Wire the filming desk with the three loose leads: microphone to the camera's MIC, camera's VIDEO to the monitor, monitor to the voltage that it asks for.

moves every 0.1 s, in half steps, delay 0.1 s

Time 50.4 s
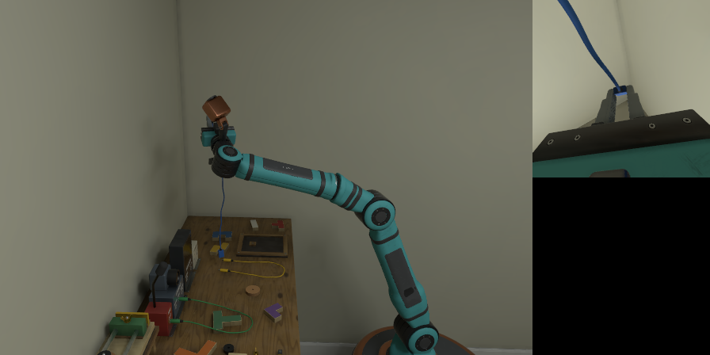C519 R448565598472455585405500469020

R511498391502518501500
R509502394502516501500
R509506400502516501500
R507508406502514501500
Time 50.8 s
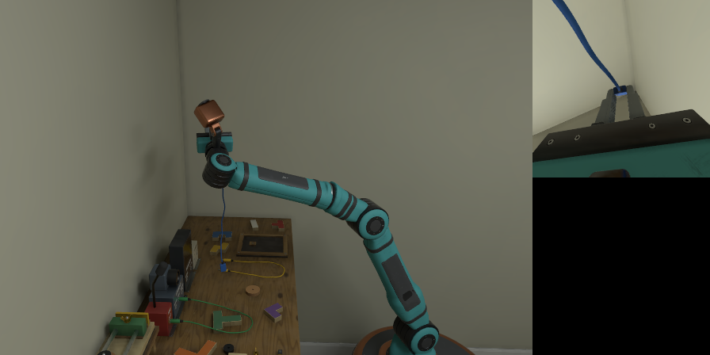C519 R450565577481454587402500479020

R503512413502512501500
R502514420502508501500
R502516430500506500500
R505516441500504500500
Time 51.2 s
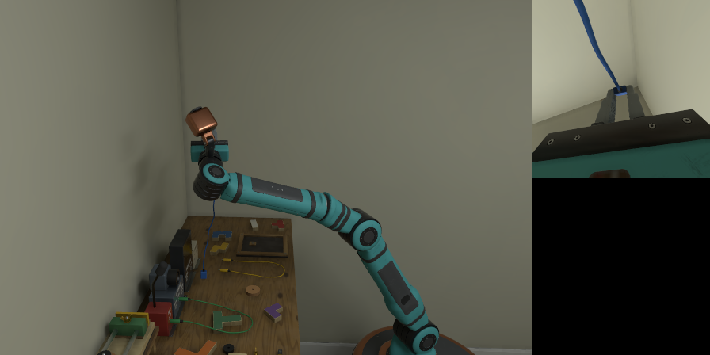C519 R450567560488453588401500486020

R508518457
R510520469500502500500
R514522486
R518524500497502500500
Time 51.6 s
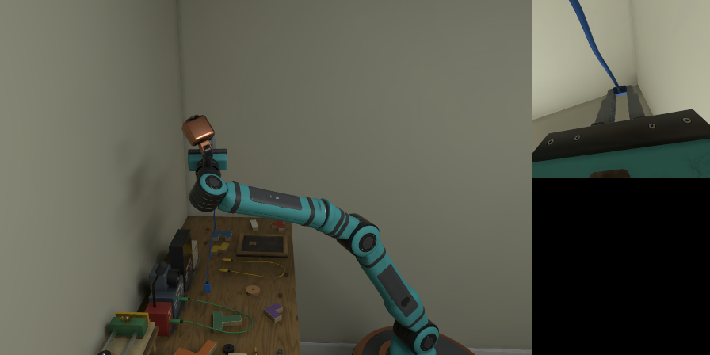C519 R451571551489453588401500488020

R524526515
R529528522497502500500
R526532528497502500500
R528534529
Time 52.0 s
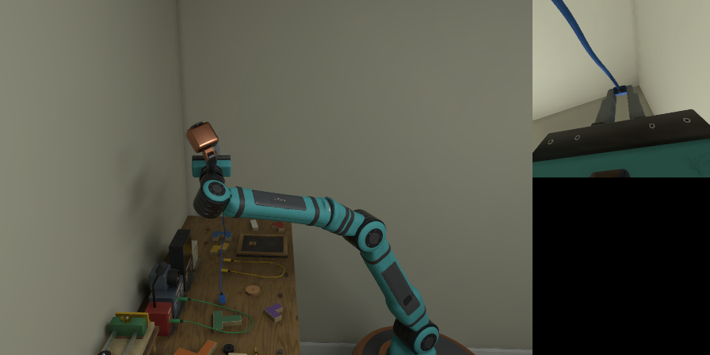C519 R454576551490454588401500489020

R524536528496502499500
R520536525496500499500
R514526517
R508512509497500500500
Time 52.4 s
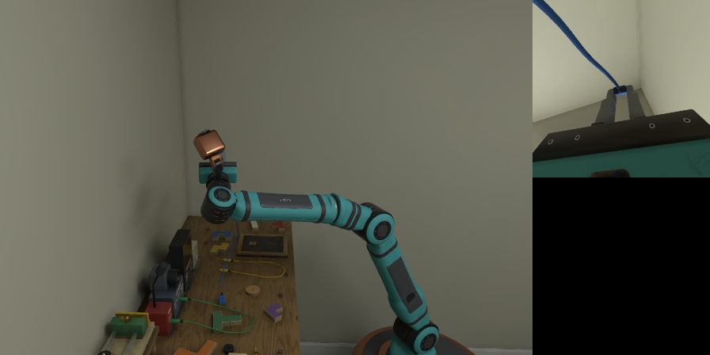C519 R458583556491455589401500490020

hold
hold
hold
hold
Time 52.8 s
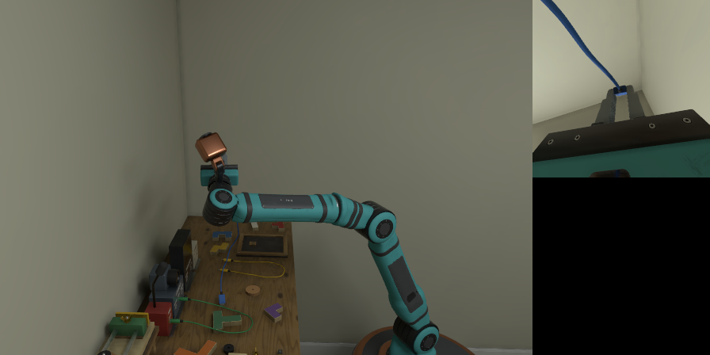C519 R459585557491456589401500490020

hold
R502496504
R502496507
hold
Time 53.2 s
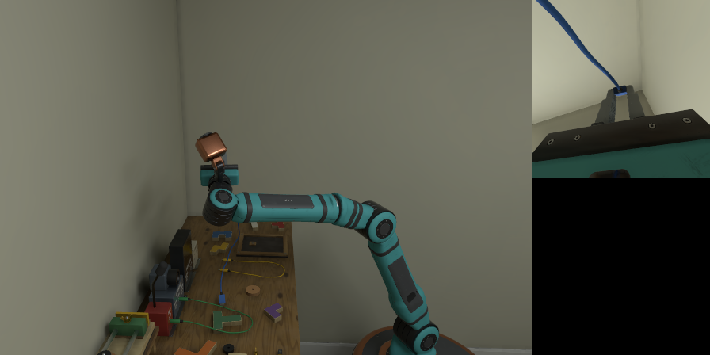C519 R459585557491456589401500490020

hold
hold
R503498503
R506500502
